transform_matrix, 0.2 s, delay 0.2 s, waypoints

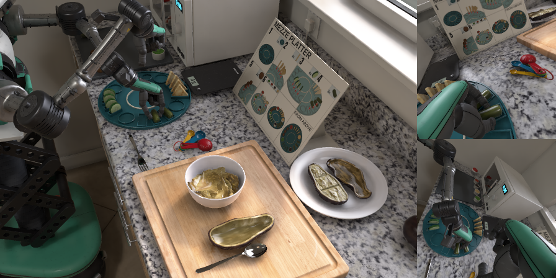R 471 -330 290, 0 0 -100, 50 87 0, 29, tips 16 16 107, 16 78 108, 6 43 75, -10 41 66, -21 39 59. L 497 -263 28, -1 -30 -95, -100 3 0, 8, tips 15 -30 124, 16 -62 126, 6 -45 63, -10 -43 56, -22 -42 51. Base. Camera 211 -1401 973, 29 68 -67, 92 -39 0
right matrix: -0.867 0.498 -0.003 0.471 0.498 0.867 -0.003 -0.330 0.001 -0.004 -1.000 0.290; gripper: 0.029; thumb: 0.016 0.016 0.107; index: 0.016 0.078 0.108; middle: 0.006 0.043 0.075; ring: -0.010 0.041 0.066; little: -0.021 0.039 0.059
left matrix: -0.025 -1.000 -0.012 0.497 -0.954 0.027 -0.299 -0.263 0.299 0.004 -0.954 0.028; gripper: 0.008; thumb: 0.015 -0.030 0.124; index: 0.016 -0.062 0.126; middle: 0.006 -0.045 0.063; ring: -0.010 -0.043 0.056; little: -0.022 -0.042 0.051
base: 0.000 0.000 0.000

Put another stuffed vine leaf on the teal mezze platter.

right matrix: -0.867 0.498 -0.003 0.471 0.498 0.867 -0.003 -0.330 0.001 -0.005 -1.000 0.290; thumb: 0.015 0.017 0.107; middle: 0.006 0.043 0.074; ring: -0.010 0.041 0.065
left matrix: -0.023 -1.000 -0.009 0.496 -0.957 0.024 -0.290 -0.263 0.290 0.002 -0.957 0.027; gripper: 0.009; thumb: 0.015 -0.029 0.124; index: 0.016 -0.063 0.126; middle: 0.006 -0.044 0.063; little: -0.021 -0.041 0.051
